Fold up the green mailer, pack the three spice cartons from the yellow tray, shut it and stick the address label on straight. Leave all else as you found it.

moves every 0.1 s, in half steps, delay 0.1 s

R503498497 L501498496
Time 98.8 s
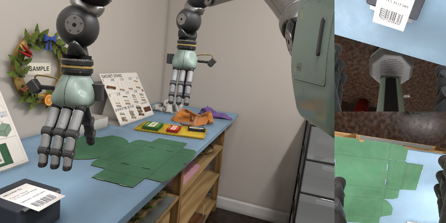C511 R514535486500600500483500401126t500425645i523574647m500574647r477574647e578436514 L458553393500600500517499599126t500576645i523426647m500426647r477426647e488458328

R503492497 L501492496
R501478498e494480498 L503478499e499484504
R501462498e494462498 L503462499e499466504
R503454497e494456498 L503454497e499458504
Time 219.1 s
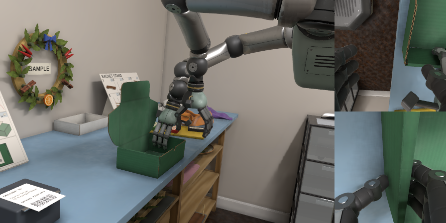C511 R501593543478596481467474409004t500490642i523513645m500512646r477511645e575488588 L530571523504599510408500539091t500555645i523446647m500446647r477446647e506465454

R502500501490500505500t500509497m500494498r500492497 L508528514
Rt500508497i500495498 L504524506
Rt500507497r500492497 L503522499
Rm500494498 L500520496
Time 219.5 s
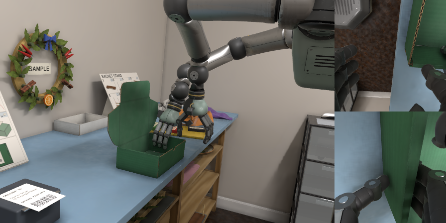C511 R501593544475593474469467411004t500491642i523514646m500513646r477512646e578490591 L531578527504599509408500539091t500555645i523446647m500446647r477446647e508470458

L500518496
Rt500506498 L500524494
L500532494t500501500
L499538491
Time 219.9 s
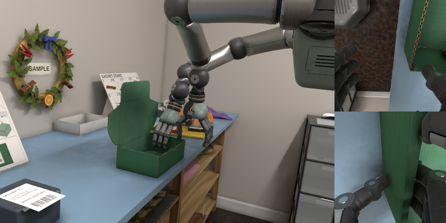C511 R501593544475593474468467411004t500490642i523514646m500513646r477512646e578490591 L531580527502599511408497539091t500555645i523446647m500446647r477446647e508472458

Ri500495498 L497542490
L495548490
L495548490t500500502
hold
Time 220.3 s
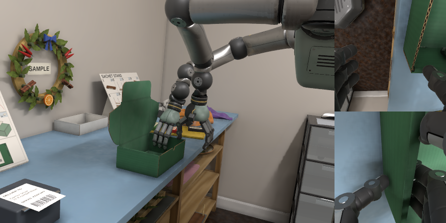C511 R501593544474593475468467411005t500490642i523514646m500513647r477512646e578490590 L532581527497599515408492539092t500556643i523446647m500446647r477446647e508473458

Lt500499504
hold
Rt500509496i500494498m500493497r500491496 L493538491t500498504
Rt500517492i500490496m500489495r500487494 L491520490
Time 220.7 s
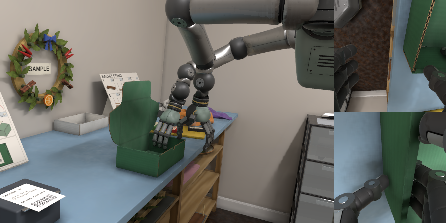C511 R501593544474593474468467411005t500490642i523514646m500513647r477512646e578490590 L532582527496599516408490539093t500557643i523446647m500446647r477446647e508473458

Rt500513493i500492497m500491496r500489495 L491500490e500496500
Rt500504499i500497499m500497499r500496499 L493480491t500497503e496482499
Rt500499501i500501500m500501500r500501500 L496464488t500498502
Rt500498501 L493458472t500499500
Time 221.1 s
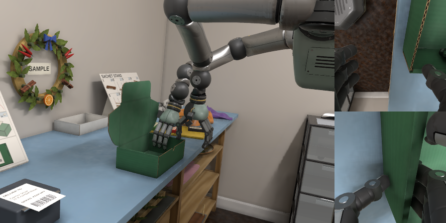C511 R501593544475593474469467411004t500491642i523514646m500513647r477513646e578490591 L530579526501599511408497539091t500555647i523446647m500446647r477446647e507469457

R504494495m500499500r500499500 L491466450t500501498
R502476494m500499499r500499499 L488472442
R500452496502500501500t500498500i500500499m500500499r500500499 L486474446
R498442495510502495500t500495500i500504499m500504499r500504499 L493484467
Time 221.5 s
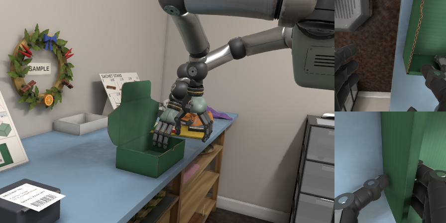C511 R501589543475593474469467411007t500489643i523515646m500514647r477514647e579487592 L528572516504599510408499539091t500555646i523446647m500446647r477446647e503464446

R499442491521504491500i500502500m500503500r500503500
R498442489525506490500t500493501i500504500m500505500r500506500 L501498498
R498444489523506489500t500490502i500507501m500507501r500507501e449454464
R498466493515504493500m500506500
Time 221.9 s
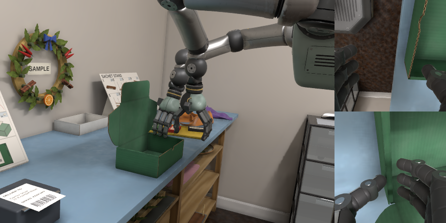C511 R501577542479597488464481409017t500484643i523519646m500518646r477518646e571478587 L527570514504599510408500539092t500556645i523446647m500446647r477446647e502464445

R500488496t500493501i500504500r500504500 L501500496
R503498499m500502500
hold
hold
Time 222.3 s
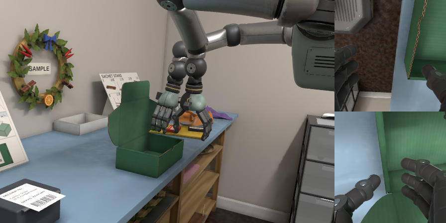C511 R500574542481598493462486408029t500476644i523524646m500523646r477523647e570476586 L527570514504599510408500539092t500556645i523446647m500446647r477446647e502464445

hold
R503500497
Rt500499500
hold
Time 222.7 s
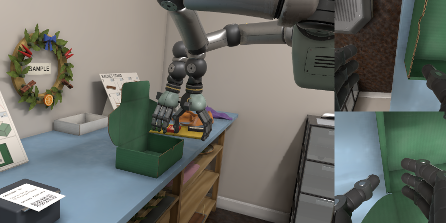C511 R501574542482598493463486408030t500475644i523524646m500524647r477523646e570476586 L527570514504599510408500539092t500556645i523446647m500446647r477446647e502464445

hold
R540470508500498500500 L491496460
R571446520500494500500t500498500i500502500m500502500r500503500 L482492423e480484433
R561454542503478499500t500496500i500504500m500504500r500505500 L480490405
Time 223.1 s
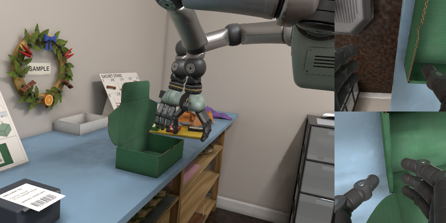C511 R508569544482598493464486408032t500474645i523524646m500524647r477524646e576473591 L525570506504599509408500539092t500556645i523446647m500446647r477446647e500462438

R529478560505460498500t500498500i500502500m500502500r500502500 L484492406
R509492572508450496500t500495500i500505500m500505500r500504500 L479494407
R503498572508450496500t500498500i500502500m500502500r500502500e512480507 L478494411
R503496572507450498500t500495500i500505500m500505500r500505500e509478504 L478494411
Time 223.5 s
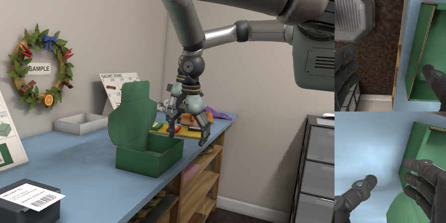C511 R512566559486599492497491400040t500470645i523528646m500528647r477528646e583469596 L521568486504599510408500539092t500556645i523446647m500446647r477446647e497460417

R505496572507448498500t500498500i500502500m500502500r500502500 L483492408503500499500r500501500
R508496569505448498500t500495500i500504500m500505500r500504500 L488494408
R506496569505450498500t500498500i500502500m500502500r500501500 L494496408505500498500t500498500i500502500m500502500e519500387
R504496570507450498500t500495500i500505500m500505500r500505500 L508500409516502491500t500499500i500501500m500501500r500499500e537510356
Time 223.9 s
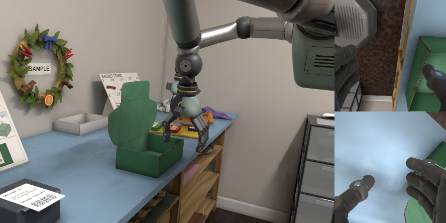C511 R513565575491599491534495406047t500467645i523532646m500532647r477532646e585465598 L518567466505599513408500539091t500556645i523446647m500447647r477446647e500459394

R504498570507450498500t500498500i500502500m500501500r500502500 L525506409526500486500t500494500i500503500m500503500r500502500
R505496568507450498500t500495500i500505500m500504500r500505500 L534510410531500486500t500499500i500501500m500501500r500501500
R506494564507452498500t500498500i500501500m500501500r500501500 L534510415533500487500t500496500i500505500m500505500r500504500
R507496567508452496500t500495500i500504500m500505500r500504500 L535508417533500485500i500505500m500505500r500504500
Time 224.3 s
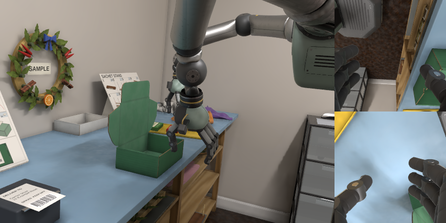C511 R513565588495600493563498422052t500464645i523535646m500534647r477535646e585463597 L523569450514594531408500540087t500553645i523448647m500448647r477447647e513465365

R506498570507450498500t500498500i500501500m500502500r500501500 L540508417534500483500t500497500i500505500m500505500r500504500
R505498572507450498500t500495500i500504500m500505500r500505500e488508493 L542506417533500485500t500497500i500505500m500505500r500504500
R505498572507450498500t500499500i500501500m500501500r500502500e486514493 L543504418533500485500t500496500i500505500m500505500r500504500e634518428
R507498573507448498500t500496500i500505500m500504500r500505500e484512492 L542506415533500485500t500493500i500505500m500505500r500505500e607496453
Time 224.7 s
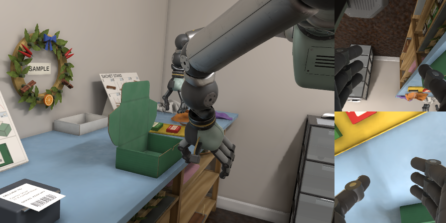C511 R514565605499600497589500455060t500460645i523538646m500538647r477538646e582463595 L533570430524579557408500539077t500550645i523455646m500455647r477452647e552476334

R506498570507450498500t500493500i500507500m500506500r500507500e483510489 L539508414532500484500t500497500i500504500m500504500r500505500e583486473
R504500542505470498500t500490500i500510500m500510500r500510500 L522504446521500491500t500497500r500505500e545496489
R501498513503490499500t500488500i500511500m500511500r500511500 L509502482t500498500
R502500501t500487500i500512500m500512500r500511500 L503500499t500497500
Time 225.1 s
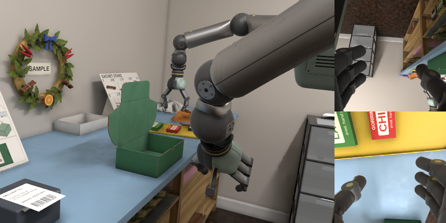C511 R514564615500600500597500477073t500454645i523545646m500545647r477546647e580464594 L538571418529567569408500539070t500546645i523458647m500458647r477457647e564475330

Rt500487500i500512500m500512500r500512500 Lt500499500
Rt500490500i500509500m500509500 Lt500495500i500504500m500504500r500503500
Lt500499500i500501500m500501500r500501500
R504498500 Lt500498500i500501500m500501500r500501500
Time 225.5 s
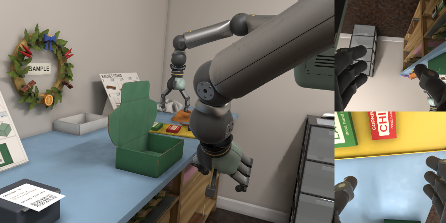C511 R514564615500600500597500477099t500441645i523558647m500558647r477558647e580464594 L538571418529567568408500539066t500544645i523460647m500460647r477459647e564475330

R504498500 L504500501i500499500m500499500r500499500
hold
Li500499500m500499500
L502498501
hold
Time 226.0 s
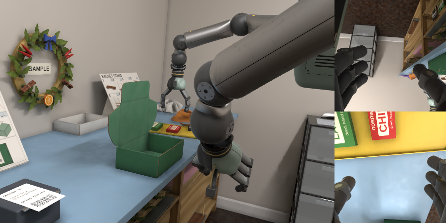C511 R514564615500600500597500477102t500439645i523559647m500559647r477559647e580464594 L539571419529567568408500539065t500543645i523460647m500460647r477459647e564475330

B503498500
B511493500
B523486500
L497498507500500500500 B535479500
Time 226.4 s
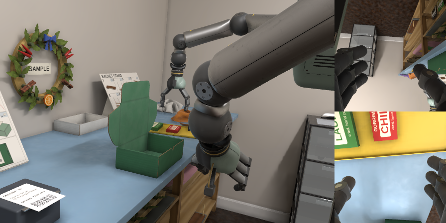C511 R513563617500600501597500477102t500439645i523559647m500559647r477559647e579464596 L537571421529567569408500539065t500543645i523460647m500460647r477459647e563475332

B543474500
B548471500
B548471500
R505494498 B543474500
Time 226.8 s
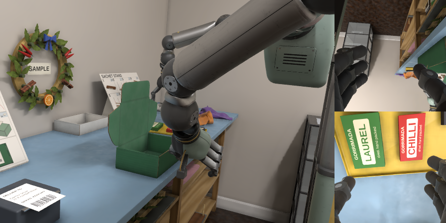C511 R499565637500600500597500477102t500439645i523559647m500559647r477559647e567464612 L523571440529567568408500539065t500543645i523460647m500460647r477459647e551475349

B533480500
B521487500
B509495500
hold
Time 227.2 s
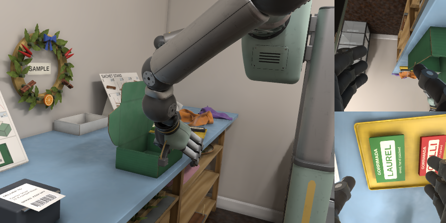C511 R490565650500600500597500477102t500439645i523559647m500559647r477559647e557463628 L514571453529567568408500539065t500543645i523460647m500460647r477459647e541475363

hold
hold
hold
L498500506
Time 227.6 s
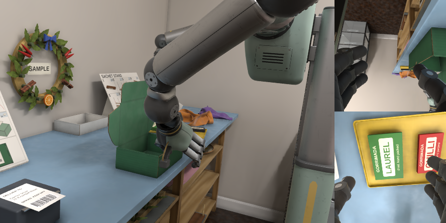C511 R491564648500600500597500477102t500439645i523559647m500559647r477559647e557464627 L515571451529567569408500539065t500543645i523460647m500460647r477459647e541475363

hold
hold
hold
hold
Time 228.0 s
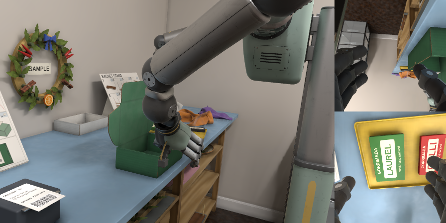C511 R491564649500600500597500477102t500439645i523559647m500559647r477559647e556464627 L515571452529567568408500539065t500543645i523460647m500460647r477459647e541475363

R496540492t500502500i500499500r500499500
R491586484t500504500e473564486
R490606481t500507501i500497501m500498500r500497501e472578479
R491596484t500502500i500497500r500497500
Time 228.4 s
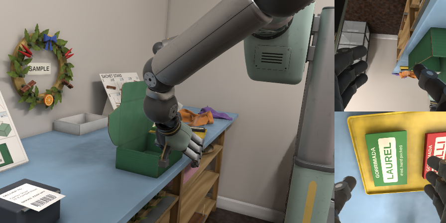C511 R489579646501600500597499477098t500442645i523558647m500559647r477558647e552474625 L515571452529567568408500539065t500543645i523460647m500460647r477459647e541475363

R498584489i500499500m500501500r500499500
R502568494t500502500i500498500m500499500r500498500
R503544499t500498500r500500499
R504528501t500499500i500499500m500500499r500500499
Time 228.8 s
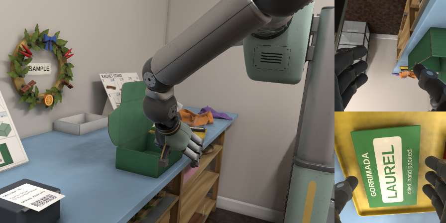C511 R488594644501600500597500477096t500444645i523556647m500558647r477556647e549483621 L515571452529567568408500539065t500543645i523460647m500460647r477459647e541475363

R502512501t500503500i500497500m500498500r500498500
Rt500500499i500500499r500500501
Rt500501500i500499500r500497500
Rt500503500i500496500m500495500r500495500
Rt500504500i500494500r500496500
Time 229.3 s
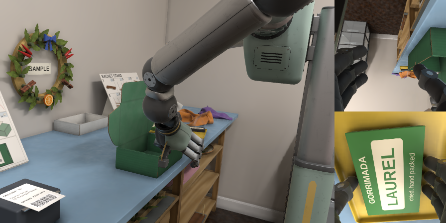C511 R488596644500600500597500477094t500444645i523554646m500556647r477554647e548486619 L515571452529567568408500539065t500543645i523460647m500460647r477459647e541475363

Rm500496500r500495500
Rt500503500i500495500m500495500r500495500
Ri500495500m500495500r500495500
Rt500503500i500494500m500495500r500495500
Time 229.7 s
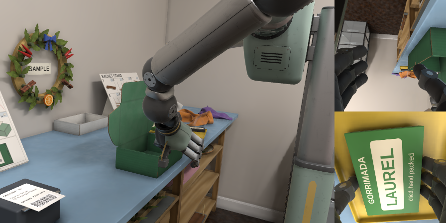C511 R488596645500600500597500477085t500447645i523548646m500550647r477549647e548486620 L515571452529567568408500539065t500543645i523460647m500460647r477459647e541475363

Rt500498500i500499500m500495500r500499500
Rm500495500
Ri500501500m500495500r500501500
Rt500505500i500498500m500500499r500499500
Rt500510500i500497500m500499500r500497500
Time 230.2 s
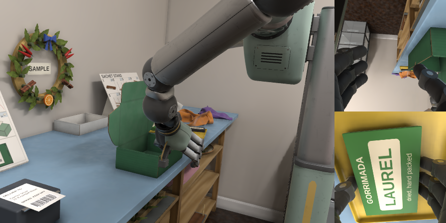C511 R488596645500600500597500477082t500445645i523547646m500546647r477547647e548486620 L515571452529567568408500539065t500543645i523460647m500460647r477459647e541475363

Rt500512500i500495500m500498500r500495500
Rm500496500
Ri500494500m500494500r500494500
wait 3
R502500501
hold
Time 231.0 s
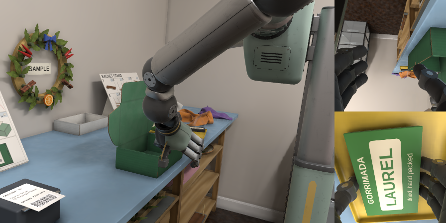C511 R488596645500600500597500477080t500448645i523546646m500546646r477547646e548486619 L515571452529567568408500539065t500543645i523460647m500460647r477459647e541475363

R502500501
hold
hold
R502480501
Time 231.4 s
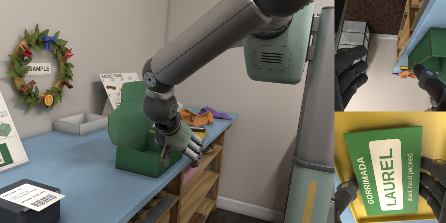C511 R488596645500600500597500477080t500448645i523546646m500546646r477546646e548486619 L515571452529567568408500539065t500543645i523460647m500460647r477459647e541475363

R503458499
R510430497
R521416491500502500500
R539428470500514500500
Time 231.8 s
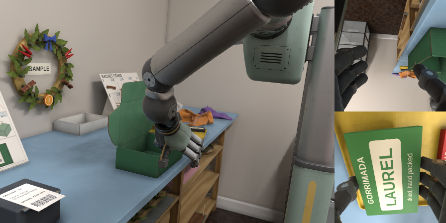C511 R489585644500600501597500477080t500448645i523546646m500546646r477546647e551480623 L515571452529567568408500539065t500543645i523460647m500460647r477459647e541475363

R554452446498530499500
R560468431498540499500
R560476420499544502500
R558480413500546500500
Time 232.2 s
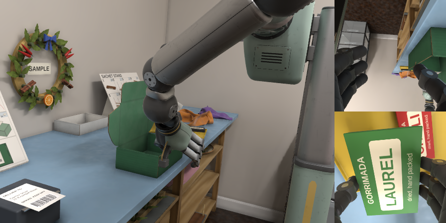C511 R502575629499600500587501451080t500448645i523546646m500546646r477546647e568472635 L515571452529567568408500539065t500543645i523460647m500460647r477459647e541475363

R553480409498548499500e531494514
R546482404498548499500
R542484405498546499500
R533486401498546499500
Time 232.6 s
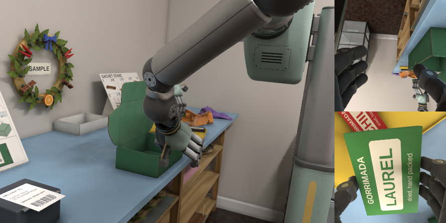C511 R512571609499600500565501424080t500448645i523546646m500546646r477546647e573471637 L515571452529567568408500539065t500543645i523460647m500460647r477459647e541475363

R527486399498548499500e471492487 Le497498501
R523486393498548499500e455482479 Le496498500
R517486391500548500500e444486473
R510488388498548499500e431484461
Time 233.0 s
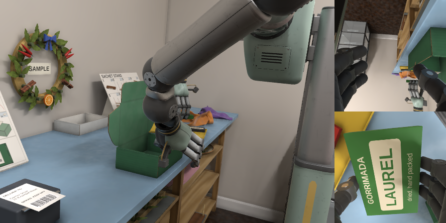C511 R517569586499600501534501406080t500448645i523546646m500546646r477546647e565469633 L515571452529567568408500539065t500543645i523460647m500460647r477459647e540475363

R504488386498550499500e422488452
R498488384498548499500e414482438
R494492385498546499500e413482429
R488492383500546500500e412490420
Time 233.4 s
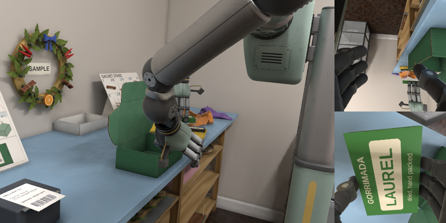C511 R517567561500600500499500400080t500448645i523546646m500546646r477546647e547465620 L515571452529567568408500539065t500543645i523460647m500460647r477459647e540475363

R482492382500546500500e415486406 Le497500501
R479494385498542499500e426492402
R474494386498536499500e436502403
R470494386499526502500e443512402
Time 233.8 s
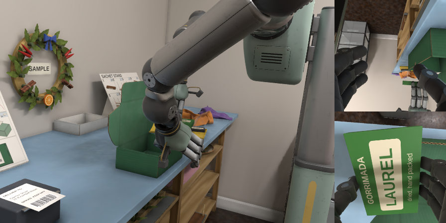C511 R513566539500600500472500404080t500448645i523546646m500546646r477546647e534464604 L515571452529567568408500539065t500543645i523460647m500460647r477459647e540475363

R469496388499518502500e450496394
R465498389e458482384
R466498398e469490390
R479498437
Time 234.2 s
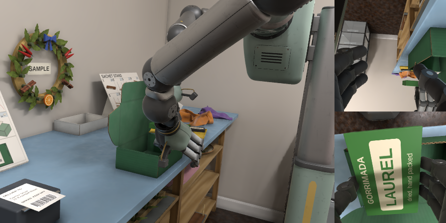C511 R505565514500600501461500408080t500448645i523546646m500546646r477546647e523463580 L515571452529567568408500539065t500543645i523460647m500460647r477459647e540474363

R495498479
hold
hold
hold
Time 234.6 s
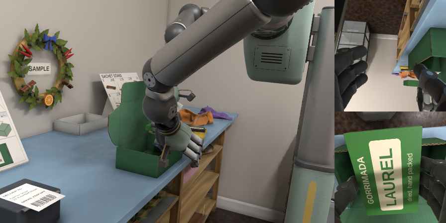C511 R503565509500600500461500408080t500448645i523546646m500546646r477546647e521463572 L515571452529567568408500539065t500543645i523460647m500460647r477459647e540474363

hold
R485512507500502500500
R468526516
R460534521
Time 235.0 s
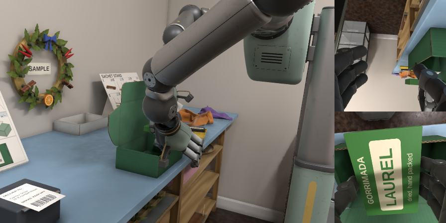C511 R500568510500600500460500408080t500448645i523546646m500546646r477546647e521465572 L515571451529567569408500539065t500543645i523460647m500460647r477459647e540474363

R462536522
R471540515
R479544509
R492546505500502500500
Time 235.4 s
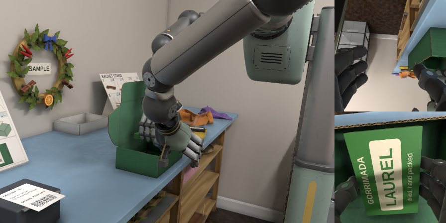C511 R492577513500600500460500408080t500448645i523546646m500546646r477546647e521471571 L515571452529567568408500539065t500543645i523460647m500460647r477459647e540474363

R499546502
R502546501499500502500e499526487
R504546501
R502546501
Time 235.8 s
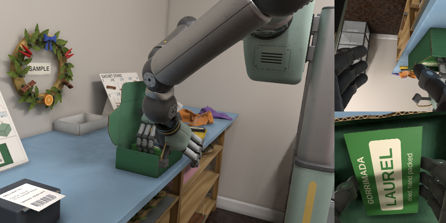C511 R492588514500600500460500408080t500448645i523546646m500546646r477546647e521477569 L515571452529567568408500539065t500543645i523460647m500460647r477459647e540474363

R503544499
R502534501
R504522501t500507500i500496500m500496500r500496500
R504510501t500502500i500499500m500499500r500499500e503518499
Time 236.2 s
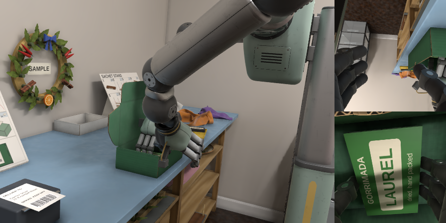C511 R492596513500600500460500408080t500448645i523546646m500546646r477546647e521483567 L515571452529567568408500539065t500543645i523460647m500460647r477459647e540474363

Rt500499500i500501500m500501500r500501500
hold
Rt500499500i500501500m500501500r500501500
Rt500499500i500501500m500501500r500501500
R502498501t500497500i500503500m500503500r500503500
